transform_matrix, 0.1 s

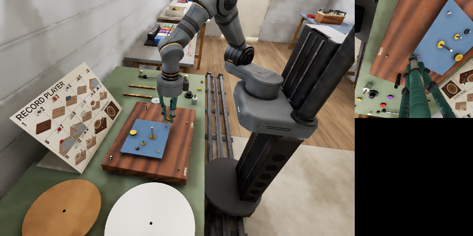R 448 131 128, -1 0 -100, 30 95 -1, 25. Base. Camera 370 729 651, 5 -75 -66, -99 -12 6
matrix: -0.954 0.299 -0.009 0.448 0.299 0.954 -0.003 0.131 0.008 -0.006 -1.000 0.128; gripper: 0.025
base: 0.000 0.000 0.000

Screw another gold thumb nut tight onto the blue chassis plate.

matrix: -0.973 0.231 0.003 0.451 0.231 0.973 0.003 0.149 -0.002 0.003 -1.000 0.123; gripper: 0.000
